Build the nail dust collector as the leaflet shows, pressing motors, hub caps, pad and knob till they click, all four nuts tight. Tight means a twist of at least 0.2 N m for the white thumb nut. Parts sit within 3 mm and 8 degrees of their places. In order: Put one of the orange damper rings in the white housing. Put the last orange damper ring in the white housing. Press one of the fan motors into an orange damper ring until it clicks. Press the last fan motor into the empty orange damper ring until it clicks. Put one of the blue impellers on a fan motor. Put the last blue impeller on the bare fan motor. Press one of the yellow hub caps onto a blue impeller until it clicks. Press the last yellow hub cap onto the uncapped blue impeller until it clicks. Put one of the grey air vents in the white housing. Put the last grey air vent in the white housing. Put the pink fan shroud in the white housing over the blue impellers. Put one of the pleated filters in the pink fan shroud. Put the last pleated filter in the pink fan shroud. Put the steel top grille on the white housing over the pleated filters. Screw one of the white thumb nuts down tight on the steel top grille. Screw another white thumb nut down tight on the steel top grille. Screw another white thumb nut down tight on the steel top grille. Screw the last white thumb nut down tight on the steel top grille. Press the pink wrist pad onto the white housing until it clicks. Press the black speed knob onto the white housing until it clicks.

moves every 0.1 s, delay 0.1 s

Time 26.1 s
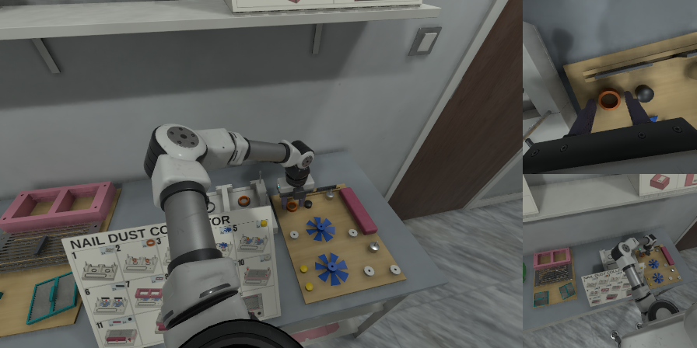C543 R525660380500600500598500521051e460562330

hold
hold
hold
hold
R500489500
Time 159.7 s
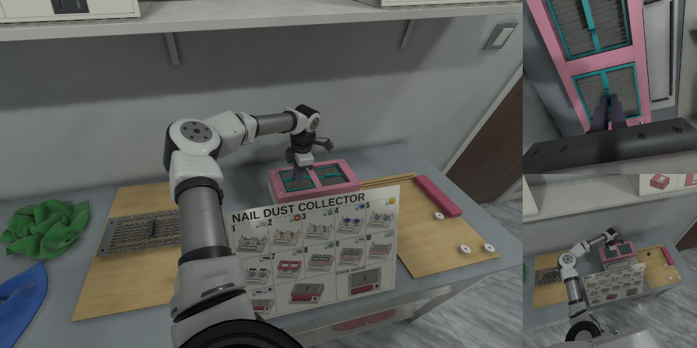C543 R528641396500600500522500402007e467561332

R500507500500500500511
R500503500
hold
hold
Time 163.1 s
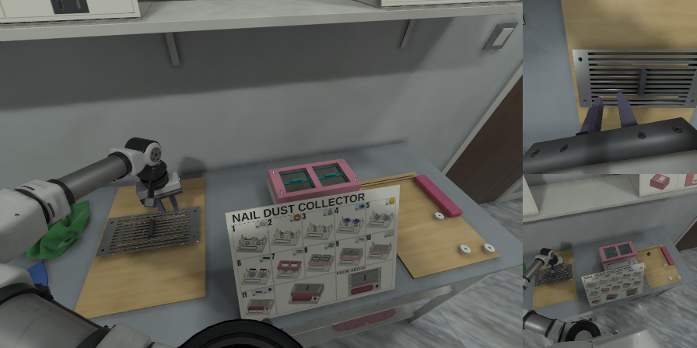C543 R421644360500600500406500466026e409562272

R466504489500513500500
R477502492500509501500
R488501496500505501500
hold
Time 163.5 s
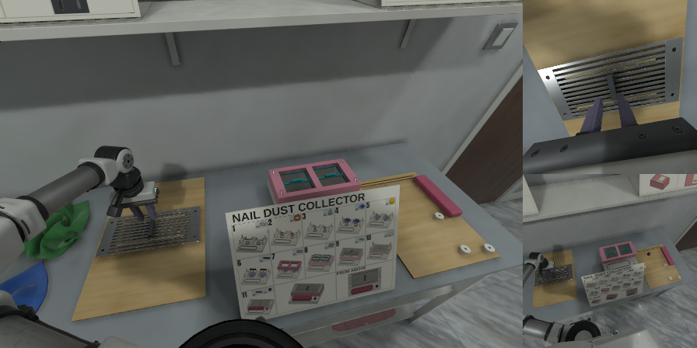C543 R409646355500600500402500482026e407563268

R500500500500500500500
hold
hold
R501509500
R501517499
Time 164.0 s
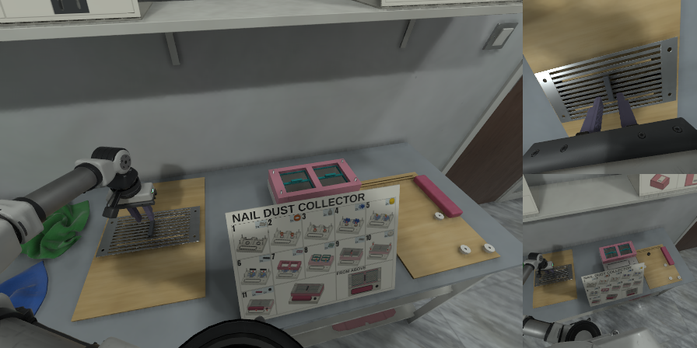C543 R408647355500600500401500483026e407564268

R501523499500499500500
R501522499
R501520500
R500517500
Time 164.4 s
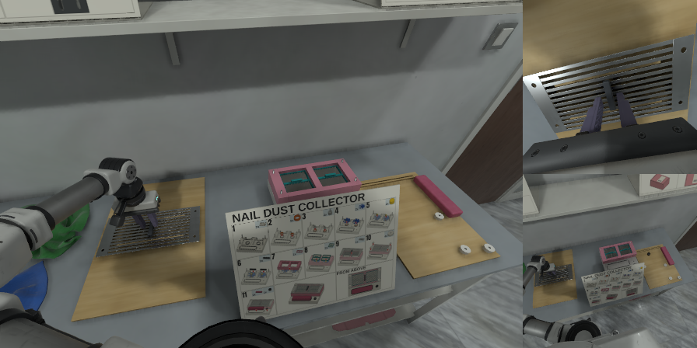C543 R409656355500600500402500482026e407569269

R500510500
hold
hold
R500500500500500500474
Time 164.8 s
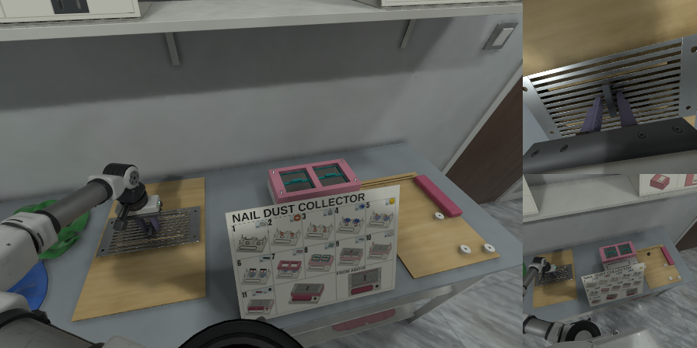C543 R409658355500600500402500482026e407570270

R500500500
hold
hold
hold
hold
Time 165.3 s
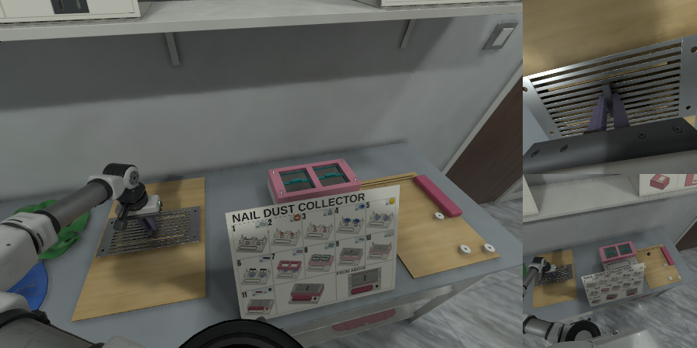C543 R409658355500600500402500482012e407570270

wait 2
R500490500
R502480501
R510470504
R521467507
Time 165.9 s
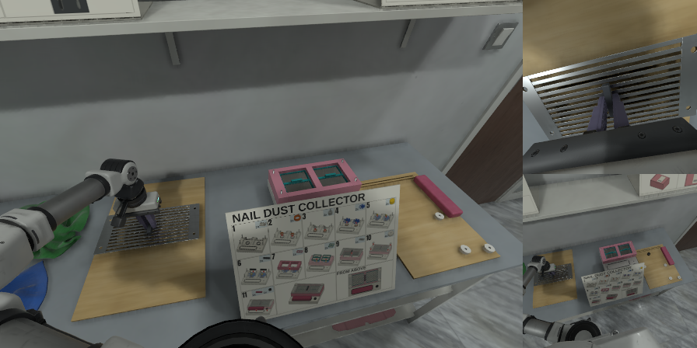C543 R410652355500600500402500482012e407566269

R535473511
R545482514
R550487516e508495523
R551488516
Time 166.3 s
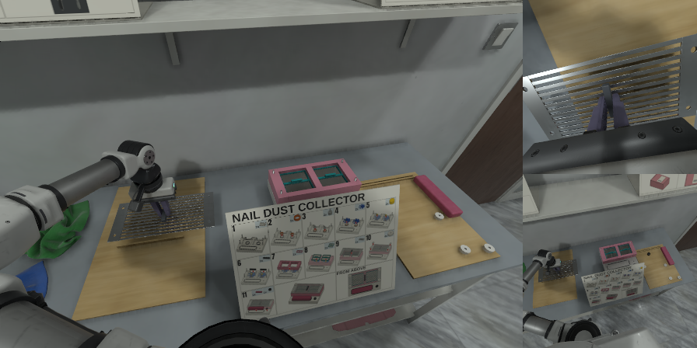C543 R427643361500600500402500482012e410561275

R551488516500499500500
R550488516
R551488516
R550488516
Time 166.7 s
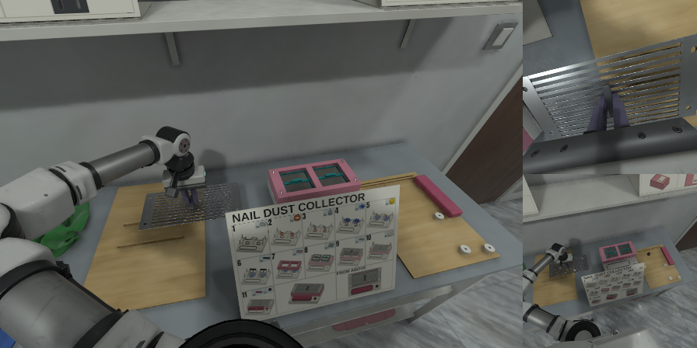C543 R449638368500600500402500481012e415558287

R550488516
R550488516
R551489517
R551491517
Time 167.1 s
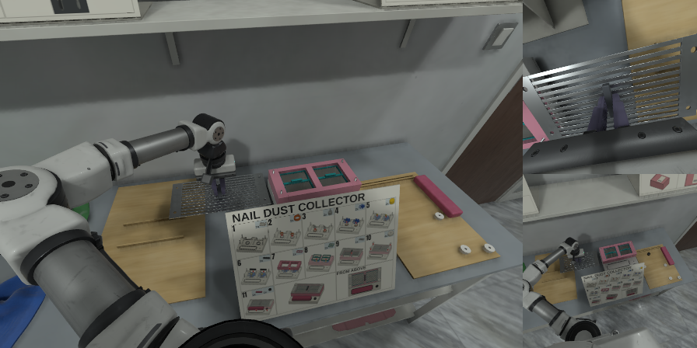C543 R467634374500600500402500481012e421557296

R551494516500499500500
R551496516
R551496517
R551496517
